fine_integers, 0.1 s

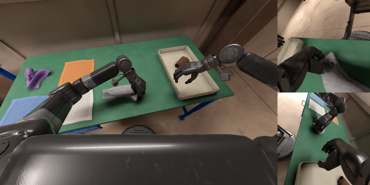R 378 -250 972, 0 1 -100, 23 97 1, 40, tips 15 19 125, 21 74 126, 4 74 125, -12 75 121, -28 76 110. L 355 11 871, 7 10 -99, 51 85 12, 5, tips 16 -41 122, 21 -62 126, 3 -60 125, -13 -55 122, -27 -56 109. Base. Head 0 60. Camera 65 -2 1407, 48 0 -88, 0 -100 0
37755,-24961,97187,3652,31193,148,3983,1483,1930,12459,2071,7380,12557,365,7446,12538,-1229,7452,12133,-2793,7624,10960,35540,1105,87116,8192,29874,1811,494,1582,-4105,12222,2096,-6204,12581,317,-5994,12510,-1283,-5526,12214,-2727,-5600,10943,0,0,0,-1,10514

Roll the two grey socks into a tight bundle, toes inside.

37766,-24991,97190,3652,31194,150,3994,1492,1962,12461,2069,7386,12555,367,7395,12534,-1227,7457,12129,-2788,7642,10960,35864,1618,87462,7705,30432,143,0,1912,-6785,10829,1985,-4191,11780,405,-4981,12077,-1264,-5390,12168,-2720,-5596,10944,17,8,0,1,10512
